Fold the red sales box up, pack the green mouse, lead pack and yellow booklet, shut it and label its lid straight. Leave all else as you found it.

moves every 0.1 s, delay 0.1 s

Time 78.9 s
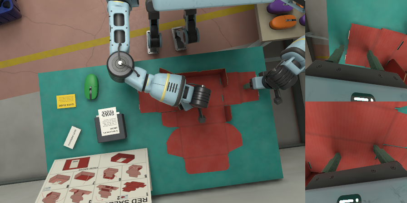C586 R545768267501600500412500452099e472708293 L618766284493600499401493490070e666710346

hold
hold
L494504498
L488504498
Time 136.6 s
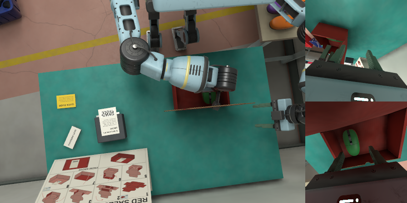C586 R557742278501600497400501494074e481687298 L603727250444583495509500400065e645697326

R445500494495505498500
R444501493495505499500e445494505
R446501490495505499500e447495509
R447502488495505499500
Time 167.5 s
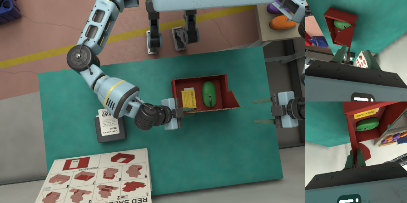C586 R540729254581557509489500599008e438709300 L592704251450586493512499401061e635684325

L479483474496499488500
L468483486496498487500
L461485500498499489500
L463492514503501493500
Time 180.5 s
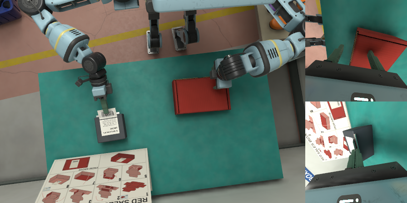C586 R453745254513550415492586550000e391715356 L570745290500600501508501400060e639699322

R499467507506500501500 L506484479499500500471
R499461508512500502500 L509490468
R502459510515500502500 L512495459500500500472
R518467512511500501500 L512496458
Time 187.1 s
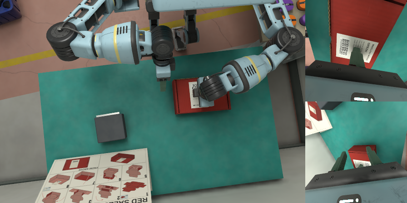C586 R511726282504588453493547588060e432684310 L552745273500600500508500400000e617699313

L498498527
R500500500 L498508521
L499514509
L500511502
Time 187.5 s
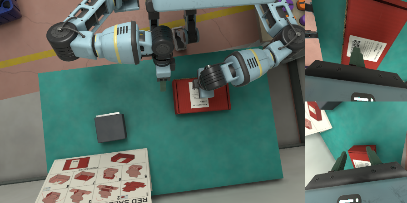C586 R510726282504588453493547588060e431684310 L552746282500600500508500400000e621700313

L500504500
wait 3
L500503500
L500504499
hold
hold
Re501500500 L500496497e499494501
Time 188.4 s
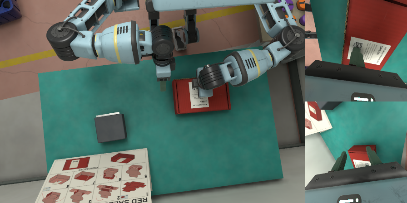C586 R510726282504588453493547588060e431684310 L552747282500600500508500400000e621700313

L500489493
L501490482
L502498474
L502508480
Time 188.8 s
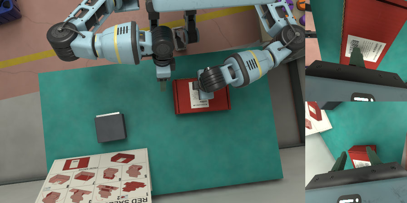C586 R510726282504588453493547588060e432684310 L552744276500600500508500400000e618699313

L501513491
L500510497
hold
hold
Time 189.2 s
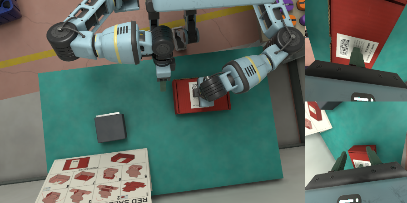C586 R510726283504588453493547588060e432684310 L552747273500600500508500400000e617700312

hold
L501496500500500500510
L503486501500500500519
L511474505
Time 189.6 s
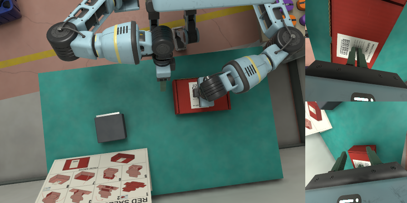C586 R510726282504588453493547588060e431684310 L553744273500600500508500400019e617699313

L522467512500500500514
L533472518
L541480521500500500516
L544483522
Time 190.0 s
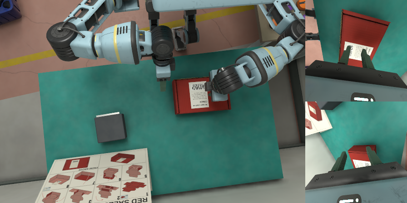C586 R510726282504588453493547588060e431684310 L566733280500600500508500400047e630694318

L544482522500500500517e538492523
L543481522e537492526
L541481521500500499508
L532485516
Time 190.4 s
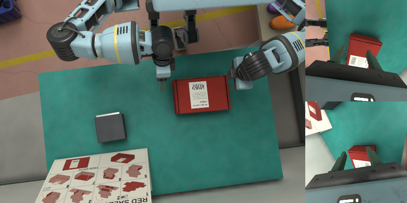C586 R510726282504588453493547588060e431684310 L584725289500600499508499400070e646691329

L521490510501500500500
L510495505
hold
hold
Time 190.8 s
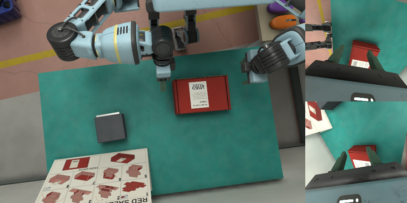C586 R510726282504588453493547588060e431684310 L590722292500600500508500400070e650691333

hold
hold
hold
hold
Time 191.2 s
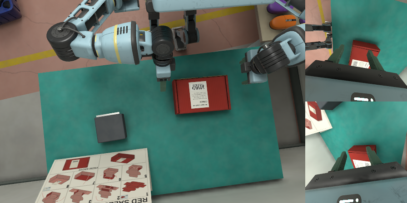C586 R510726282504588453493547588060e432684310 L590722292500600500508500400070e650691333

hold
hold
hold
hold
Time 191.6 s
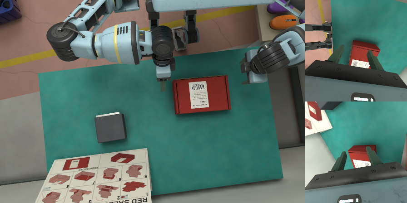C586 R510726282504588453493547588060e432684310 L590722292500600500508500400070e650691333

done
